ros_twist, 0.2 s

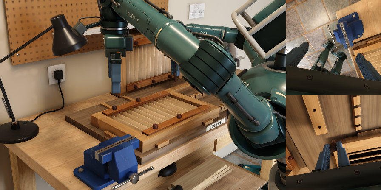R 463 -427 151, 0 0 -100, -91 42 0, 16. L 420 317 347, 0 0 -100, 50 -87 0, 110. Base. Camera 62 1058 621, 33 -87 -36, -93 -36 2

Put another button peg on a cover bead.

right_twist: {linear: {x: 0.059, y: 0.213, z: -0.003}, angular: {x: 0.00, y: 0.00, z: 0.00}}
right_gripper: {position: 0.000}
left_twist: {linear: {x: 0.000, y: 0.000, z: 0.000}, angular: {x: 0.00, y: 0.00, z: 0.00}}
left_gripper: {position: 0.110}
cmd_vel: {linear: {x: 0.000, y: 0.000}, angular: {z: 0.00}}
